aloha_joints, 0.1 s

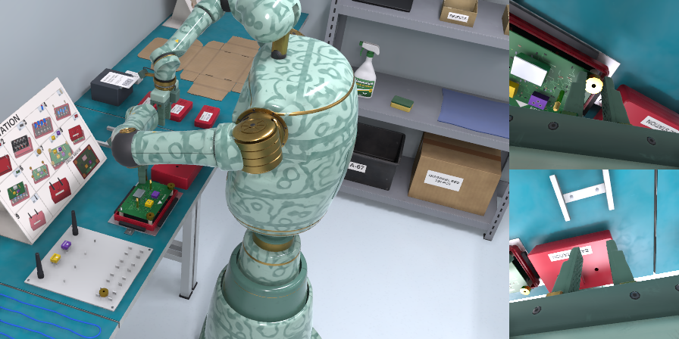R joints 109 49 -128 115 -114 73 -129, 414 -250 130, 0 -1 -100, -13 -99 1, 32. L joints 80 1 -106 79 102 -85 -63, 418 -48 46, 0 0 -100, 17 -99 0, 20. Torso joints 368. Base. Camera -62 1337 1226, 8 -79 -61, -98 -18 10
[1.398, 0.010, -1.851, 1.375, 1.779, -1.488, -1.103, 0.18, 1.903, 0.855, -2.229, 2.007, -1.993, 1.269, -2.244, 0.29, 0.368, 0.000, 0.000, 0.000]

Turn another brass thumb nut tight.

[1.364, 0.021, -1.805, 1.372, 1.761, -1.528, -1.619, 0.10, 1.903, 0.854, -2.229, 2.007, -1.993, 1.269, -2.244, 0.29, 0.368, 0.000, 0.000, 0.000]
